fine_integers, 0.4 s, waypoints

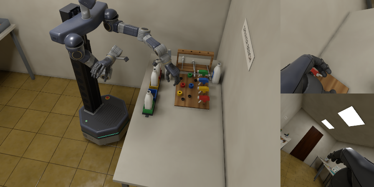R 382 -338 388, 6 -76 -65, 6 -64 76, 96, tips 15 -12 123, 21 106 124, 4 106 125, -13 107 122, -28 104 102. L 725 -17 247, 1 0 -100, -99 17 -1, 37, tips 15 -21 124, 24 -73 126, 7 -73 126, -10 -40 66, -21 -39 59. Base. Camera 1151 -1145 1331, -37 60 -71, 87 50 -3
38177,-33816,38811,22717,974,444,9600,1496,-1203,12306,2110,10565,12424,396,10633,12532,-1254,10669,12163,-2814,10436,10222,72541,-1746,24658,-20232,23963,-50,3738,1455,-2056,12440,2365,-7303,12554,668,-7286,12554,-1007,-4010,6639,-2098,-3925,5917,0,0,0

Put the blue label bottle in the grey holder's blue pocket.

38229,-33636,38844,22699,979,429,9600,1492,-1200,12307,2112,10562,12425,393,10631,12533,-1256,10666,12164,-2816,10434,10224,72609,-1602,24643,-20237,23968,-47,3746,1473,-1998,12437,2363,-7350,12552,665,-7294,12551,-1014,-4035,6573,-2066,-3937,5919,7930,6676,10
